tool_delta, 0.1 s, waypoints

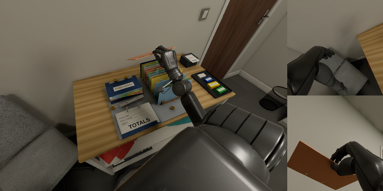R 64 319 546, -45 18 87, -11 -98 15, 0, tips 15 42 123, 24 55 125, 6 55 125, -11 43 56, -22 42 51. L -465 221 235, 0 100 0, 62 0 -79, 96, tips 15 12 123, 21 -106 124, 4 -106 125, -13 -107 122, -28 -104 102. Base. Head -38 50. Camera 662, 0 77 64, 100 0 0

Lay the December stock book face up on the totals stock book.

R528486497489499501500t502517493i498491497m499491495r500500500l500500500 L500500500500500500500 B500500500 E503498
